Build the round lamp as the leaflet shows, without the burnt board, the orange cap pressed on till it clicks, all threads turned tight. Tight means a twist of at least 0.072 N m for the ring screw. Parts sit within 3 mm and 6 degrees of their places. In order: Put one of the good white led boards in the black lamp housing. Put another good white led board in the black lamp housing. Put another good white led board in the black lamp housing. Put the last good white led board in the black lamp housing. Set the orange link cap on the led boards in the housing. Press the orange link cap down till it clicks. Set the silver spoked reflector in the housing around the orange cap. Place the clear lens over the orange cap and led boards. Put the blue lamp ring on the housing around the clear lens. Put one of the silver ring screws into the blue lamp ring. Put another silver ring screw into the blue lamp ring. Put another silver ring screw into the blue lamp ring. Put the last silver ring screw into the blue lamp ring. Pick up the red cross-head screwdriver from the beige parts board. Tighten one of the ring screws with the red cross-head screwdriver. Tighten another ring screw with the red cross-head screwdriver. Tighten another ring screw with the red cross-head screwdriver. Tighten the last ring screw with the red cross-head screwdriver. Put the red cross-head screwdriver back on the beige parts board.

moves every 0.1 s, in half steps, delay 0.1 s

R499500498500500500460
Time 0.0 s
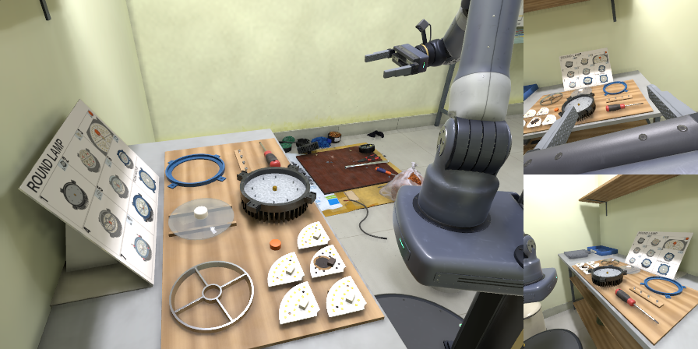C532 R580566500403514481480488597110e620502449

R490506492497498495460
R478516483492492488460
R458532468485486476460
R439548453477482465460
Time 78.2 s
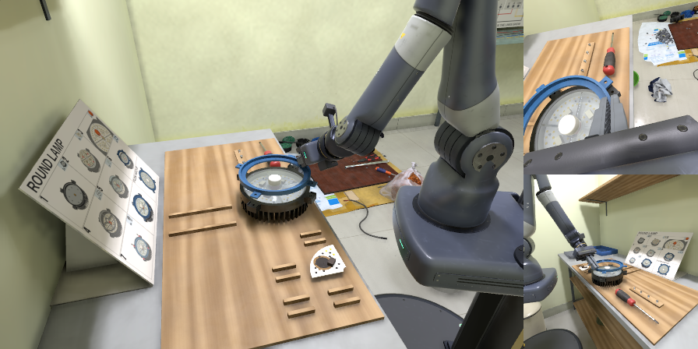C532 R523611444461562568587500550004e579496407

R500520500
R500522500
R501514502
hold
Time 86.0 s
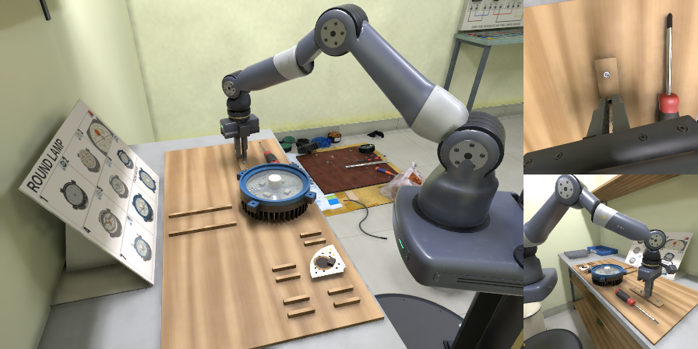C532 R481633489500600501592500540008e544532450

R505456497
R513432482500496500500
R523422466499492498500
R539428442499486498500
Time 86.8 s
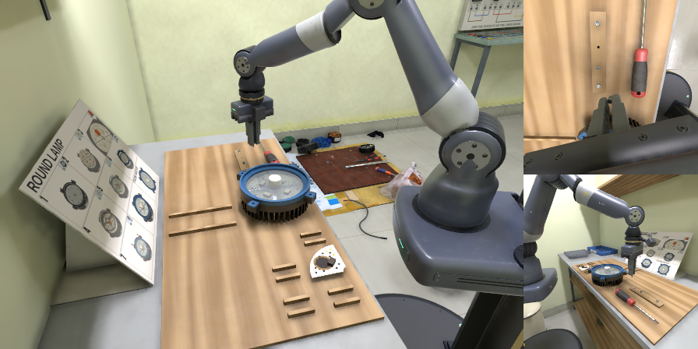C532 R494612468500600500582500557008e560510434

R563496405500478500500
R561496406500476500500
R561498406499476498500
R563498405499478498500
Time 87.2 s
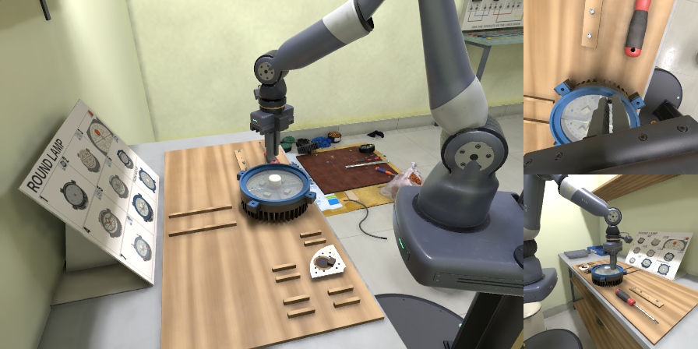C532 R508612447500600500571500570008e571501423

R563498405500478500500
R559498410498478501500
R558500413497478499500
R550502426499482498500
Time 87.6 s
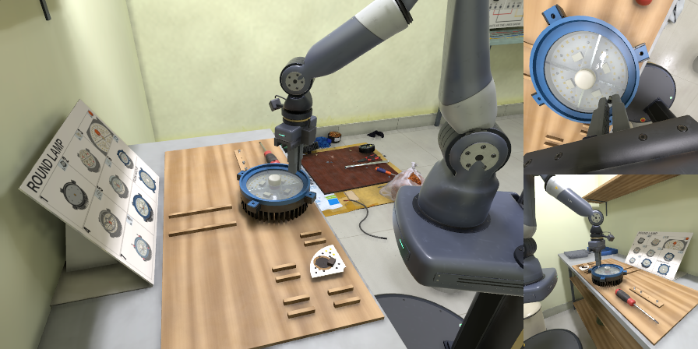C532 R521611427500600500559500581008e583495414

R540506439500486500500
R526510459500490500500
R515512479497494499500
R506508491
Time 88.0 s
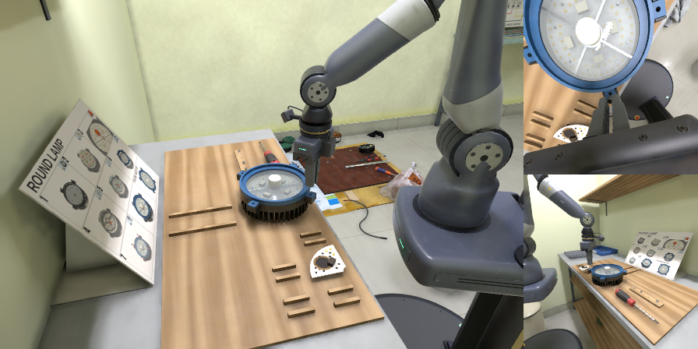C532 R527613418500600500552500585008e587494411

R502502499500500500500
R501500502
hold
hold
R499506503
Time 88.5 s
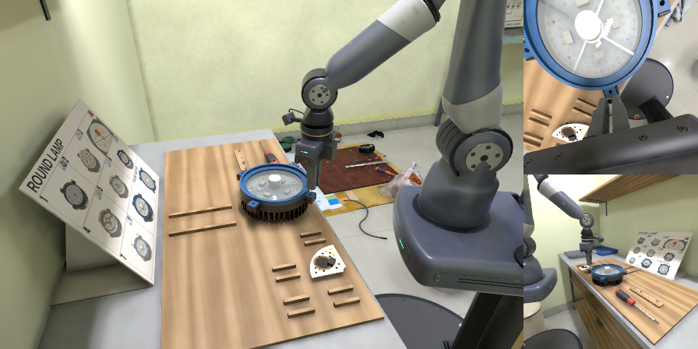C532 R528614417500600500552500585008e587494411

R498512504
R499514503
R501512502
R500510500
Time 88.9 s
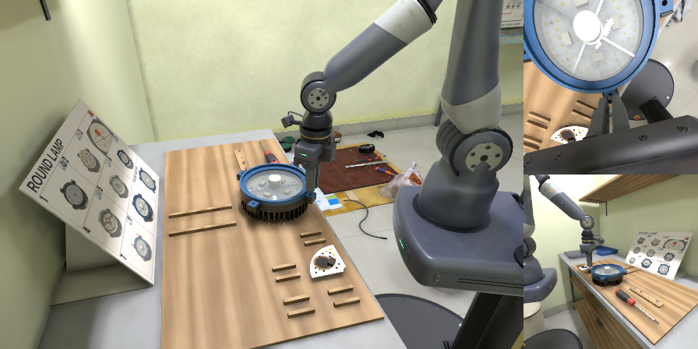C532 R527616418500600500552500585008e584495412

R500510500
R501510502
R501508502
R500508500
